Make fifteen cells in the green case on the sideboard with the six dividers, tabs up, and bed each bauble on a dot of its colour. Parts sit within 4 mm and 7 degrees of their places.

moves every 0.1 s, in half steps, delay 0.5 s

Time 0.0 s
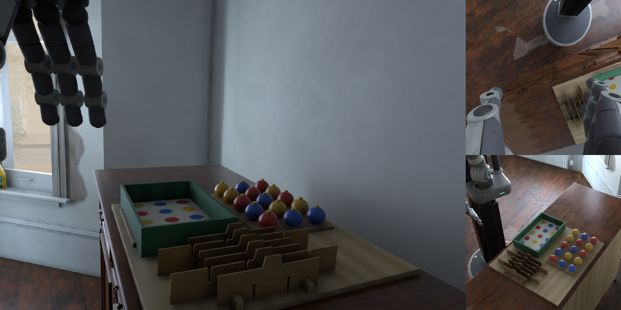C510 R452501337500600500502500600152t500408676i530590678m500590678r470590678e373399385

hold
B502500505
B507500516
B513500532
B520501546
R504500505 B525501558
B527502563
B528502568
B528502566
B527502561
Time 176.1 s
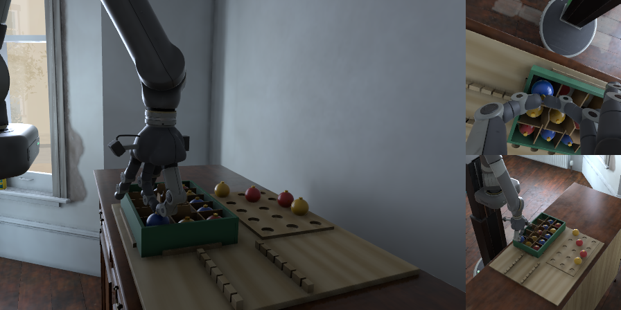C510 R467555416498600503433496574003t500484658i530618663m500511660r470611667e414404403

Ri500499501m500498499r500499501
Rt500501500i500499500m500499500r500499500
Rt500499500i500501500m500501500r500500499
Rt500497500i500501499m500502500r500501499
Rt500496500i500500501m500504500
Ri500504497m500506500r500506496
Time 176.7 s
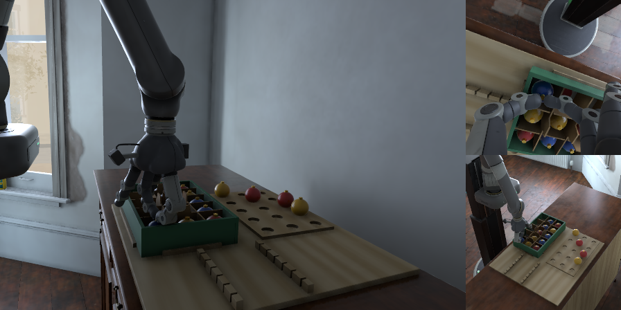C510 R467558416498600503433497574003t500484658i530618663m500511661r470611667e417405402

Ri500505496r500508495
Ri500506495r500510493
Rr500508494
Ri500503497
hold
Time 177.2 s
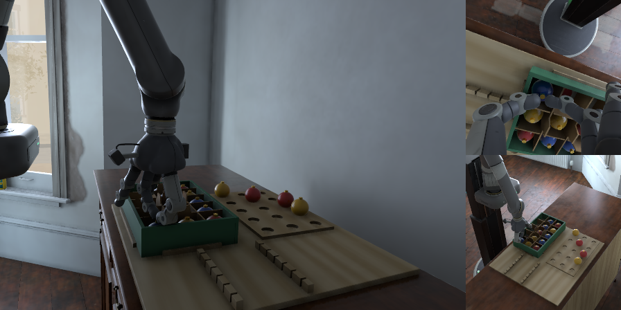C510 R467558416498600503433497574008t500482658i530618663m500514661r470612666e417405402

R500496500i500502498r500501499
R500490500i500504497
R500478500
R503466501i500502498
R514456512
R529454527
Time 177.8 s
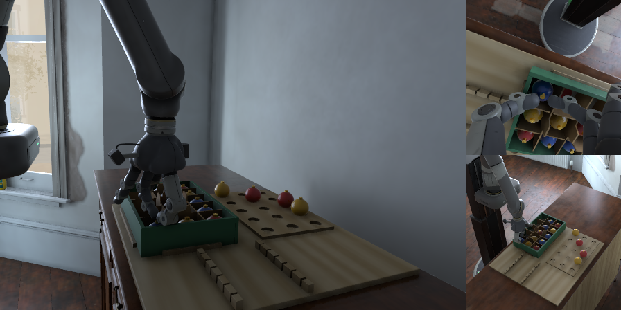C510 R467558416498600503433497574013t500481658i530622659m500517661r470624658e417405402

R551468548
R568486563500502500500
R575496570
R576498572
R576500572499500498500
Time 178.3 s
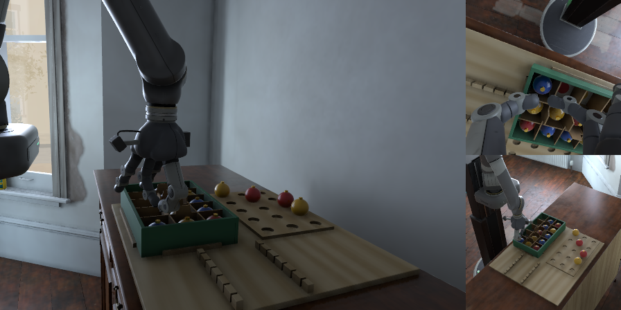C510 R470549418498600503433497574013t500481658i530625657m500517661r470625657e411402405

R575500570
R575500570499502498500
R575500570
R576500572
R576500572498500496500
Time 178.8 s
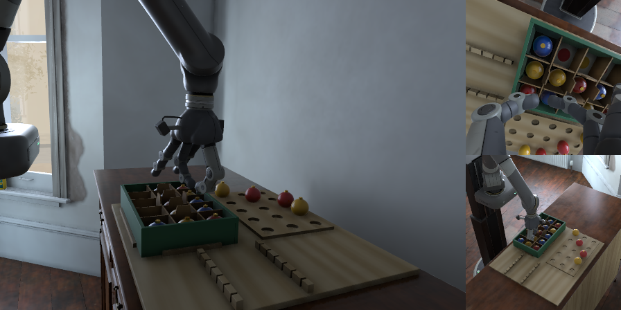C510 R489546436498600502434497575013t500481658i530625657m500517661r470625657e425409409

R576500572498502496500
R575500570
R575500570
R575500570
R574502567499502498500
